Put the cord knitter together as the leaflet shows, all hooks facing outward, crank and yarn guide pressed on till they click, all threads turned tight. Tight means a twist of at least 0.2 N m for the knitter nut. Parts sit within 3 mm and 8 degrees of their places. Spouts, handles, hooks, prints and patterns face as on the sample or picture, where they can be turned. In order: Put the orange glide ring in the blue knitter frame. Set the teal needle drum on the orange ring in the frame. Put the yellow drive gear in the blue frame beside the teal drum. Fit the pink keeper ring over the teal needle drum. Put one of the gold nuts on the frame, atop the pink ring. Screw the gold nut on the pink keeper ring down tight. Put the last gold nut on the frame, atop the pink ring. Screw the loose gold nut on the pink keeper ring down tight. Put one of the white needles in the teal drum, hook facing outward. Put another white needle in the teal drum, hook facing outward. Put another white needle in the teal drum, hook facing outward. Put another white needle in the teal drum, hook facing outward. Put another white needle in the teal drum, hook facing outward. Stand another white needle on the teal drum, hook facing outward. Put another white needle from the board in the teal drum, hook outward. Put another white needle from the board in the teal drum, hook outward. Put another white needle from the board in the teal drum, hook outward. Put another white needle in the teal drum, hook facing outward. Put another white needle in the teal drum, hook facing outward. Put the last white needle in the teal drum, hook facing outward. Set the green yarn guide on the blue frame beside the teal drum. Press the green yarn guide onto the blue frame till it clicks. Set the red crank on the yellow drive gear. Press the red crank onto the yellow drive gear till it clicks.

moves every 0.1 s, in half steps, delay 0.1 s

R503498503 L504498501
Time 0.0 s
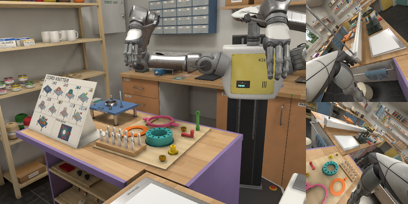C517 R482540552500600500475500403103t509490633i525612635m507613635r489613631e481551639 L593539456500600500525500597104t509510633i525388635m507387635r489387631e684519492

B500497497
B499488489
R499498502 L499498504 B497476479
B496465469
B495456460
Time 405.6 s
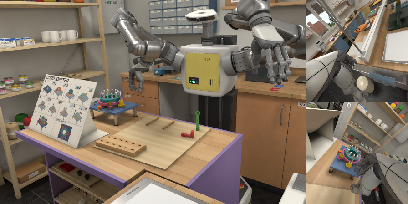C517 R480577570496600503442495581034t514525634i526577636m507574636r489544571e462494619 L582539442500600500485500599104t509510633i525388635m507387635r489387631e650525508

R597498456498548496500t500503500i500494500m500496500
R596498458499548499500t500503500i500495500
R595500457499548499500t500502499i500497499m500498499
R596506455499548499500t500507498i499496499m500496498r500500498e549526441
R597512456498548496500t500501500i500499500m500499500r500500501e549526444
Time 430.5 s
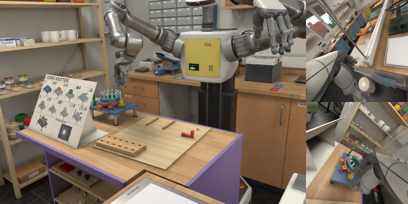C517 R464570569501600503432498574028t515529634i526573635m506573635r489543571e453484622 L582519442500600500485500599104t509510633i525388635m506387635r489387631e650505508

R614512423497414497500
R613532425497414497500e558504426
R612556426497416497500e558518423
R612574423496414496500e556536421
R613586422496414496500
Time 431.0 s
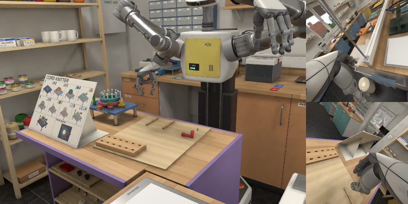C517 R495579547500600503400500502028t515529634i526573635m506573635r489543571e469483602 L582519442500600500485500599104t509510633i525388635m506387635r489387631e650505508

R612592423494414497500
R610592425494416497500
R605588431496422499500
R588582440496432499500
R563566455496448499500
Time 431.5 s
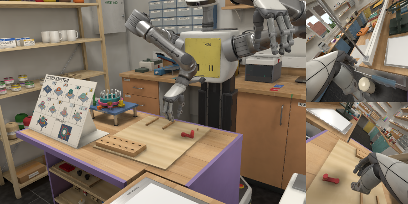C517 R525603527499600502427501432028t515529634i526573635m506573635r489543571e484498583 L582519442500600500485500599104t509510633i525388635m507387635r489387631e650505508

R537544472496468499500
R518522487497484497500
R504508496497494497500
R500502500
R499500501
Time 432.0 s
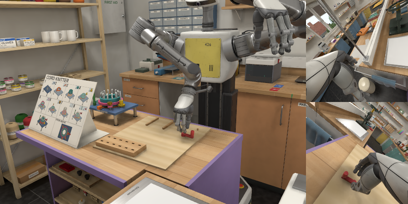C517 R533612521500600501444500417028t515529634i526573635m506573635r489543571e489507578 L582519442500600500485500599104t509510633i525388635m507387635r489387631e650505508

hold
hold
hold
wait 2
R496500504
hold
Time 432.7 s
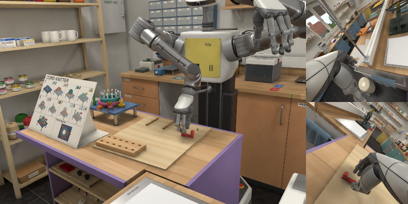C517 R533612521500600500444500417028t515529634i526573635m506573635r489543571e489507577 L582519442500600500485500599104t509510633i525388635m506387635r489387631e650505508

hold
hold
R501502501
R501510501
R500520503
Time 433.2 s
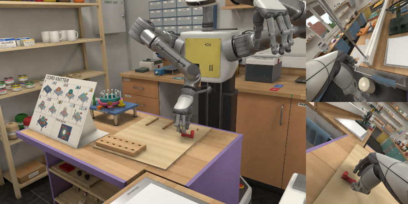C517 R533613521500600500444500417028t515529634i526573635m506573635r489543571e489507577 L582519442500600500485500599104t509510633i525388635m507387635r489387631e650505508

R500526503
R500522503
R500514503
R499506504
hold
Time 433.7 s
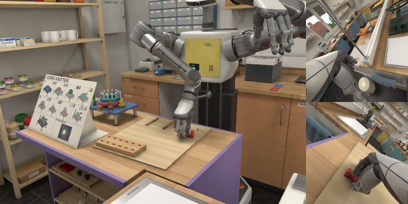C517 R533619521500600500444500417028t515529634i526573635m506573635r489543571e490512576 L582519442500600500485500599104t509510633i525388635m507387635r489387631e650505508

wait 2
Rt500503500i500496500m500496500
Rt501505500i500495500m500495500
Ri500495500m500495500
Rt501504500i500495500m501495500
Rt501503500i500495500m501495500
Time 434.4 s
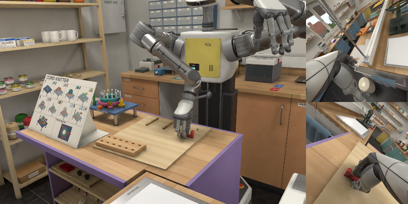C517 R533619521500600500444500417019t516533634i526568635m506568635r489543571e490512576 L582519442500600500485500599104t509510633i525388635m507387635r489387631e650505508

Rt501504500i500495500m500495500
Rt500499500i500494500m500494500
Ri500496500m500499500
Rt501508498i499497499m500497498r500500499
R500500503t502518495i499496497m499494496r500500497
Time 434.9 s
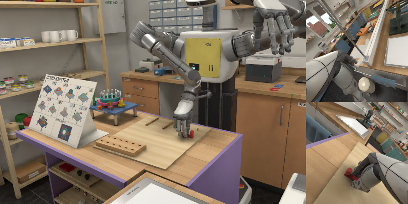C517 R533619521500600500444500417013t516533634i526561636m507563636r489543571e490512576 L582519442500600500485500599104t509510633i525388635m506387635r489387631e650505508

Rt502523492i498493496m499491495
Rt502520493i498492497r500500497
Rt502519493i498490497m499491496r500500497
Rt502519494r500500497
Rt501519494r500501497
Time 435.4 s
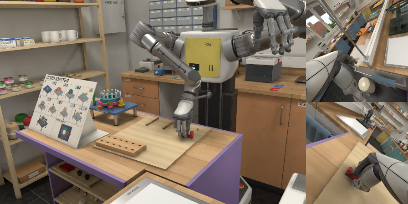C517 R533619521500600500444500417009t516537634i525562635m507563635r489543567e490512576 L582519442500600500485500599104t509510633i525388635m507387635r489387631e650505508

Rt501519493r500501497
Rt501519493r500501497
R500494503t501519493r500501497
R500488503t501519493
R499476504t501519493r500501499e502480504
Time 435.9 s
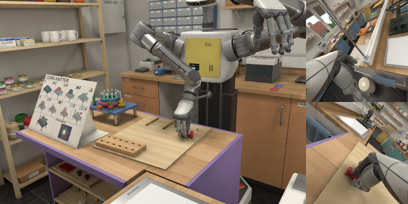C517 R533619521500600500444500417009t516537634i525562635m506563635r489545562e490512576 L582519442500600500485500599104t509510633i525388635m506387635r489387631e650505508

R497462506t501519493r500502499
R489450512t501519493
R475444524499500499500t501519493
R455444540t501519493
R436446558500500497500t501519493
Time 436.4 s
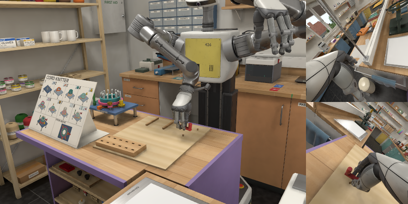C517 R530608523500600500444500417009t516537634i525562636m506563635r489547560e487503580 L582519442500600500485500599104t509510633i525388635m506387635r489387631e650505508

R418446571498502496500t500519493
R404446583t500519493
R397446590500502497500t500519493
R396446592498502496500t500519493e414452622
R397446590498502496500t500519493
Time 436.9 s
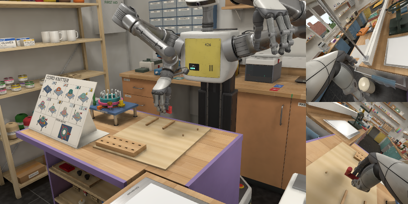C517 R508594542503600497443500418009t516537634i525562636m506563635r489547560e465488602 L582519442500600500485500599104t509510633i525388635m506387635r489387631e650505508

R397444590500502497500t500519493
R396448592500504497500t500519493
R396454592500504497500t500519493e450486669
R397466590500502497500t500519493e463502670
R399478589498502496500t500519493e471520670
